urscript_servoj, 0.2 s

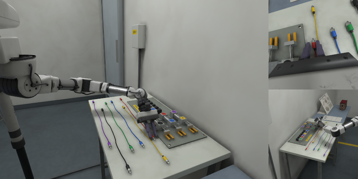R joints -50 74 93 93 -109 -60 -124, 770 -141 869, -1 -70 -72, -100 0 1, 20. Torso joints 676. Base. Camera 431 -699 1335, 37 87 -33, 92 -38 1
servoj([-0.8660, 1.2845, 1.6231, 1.6208, -1.9107, -1.0451, -2.1579])
rq_move(209)
set_torso([0.676])
set_base([0.000, 0.000, 0.0000])

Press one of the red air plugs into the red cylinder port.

servoj([-0.8576, 1.2789, 1.6203, 1.6008, -1.9114, -1.0485, -2.1457])
